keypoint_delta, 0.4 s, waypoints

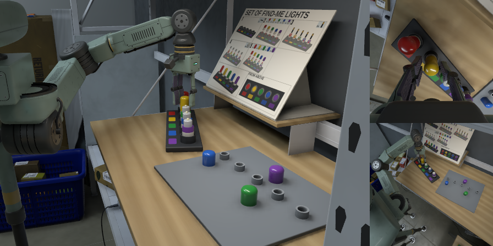R -1 294 1072, 1 100 0, 77 -1 -64, 43. Base. Camera 376, 0 33 94, 100 1 0

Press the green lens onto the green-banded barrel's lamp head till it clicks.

R506457482497500500497501500
